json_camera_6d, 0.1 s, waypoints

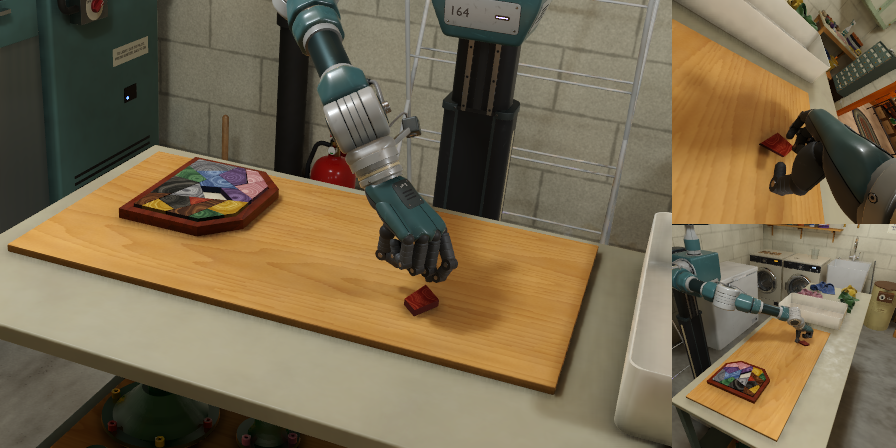R 102 70 1286, -8 90 43, 76 33 -56, 24, tips 16 19 106, 16 74 108, 6 43 74, -10 41 66, -22 39 60. Base. Camera 656, 7 -90 -43
{"arm": {"position": [0.102, 0.070, 1.286], "rotation": [0.646, -0.282, 0.709, 0.759, 0.330, -0.561], "gripper": 0.024, "thumb": [0.016, 0.019, 0.106], "index": [0.016, 0.074, 0.108], "middle": [0.006, 0.043, 0.074], "ring": [-0.010, 0.041, 0.066], "little": [-0.022, 0.039, 0.060]}, "base": [0.000, 0.000, 0.000]}

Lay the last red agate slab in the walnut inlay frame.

{"arm": {"position": [0.112, 0.092, 1.275], "rotation": [0.677, -0.267, 0.686, 0.733, 0.336, -0.592], "gripper": 0.025, "thumb": [0.016, 0.019, 0.106], "index": [0.017, 0.074, 0.108], "middle": [0.007, 0.043, 0.074], "ring": [-0.010, 0.041, 0.066], "little": [-0.021, 0.039, 0.059]}, "base": [0.000, 0.000, 0.000]}
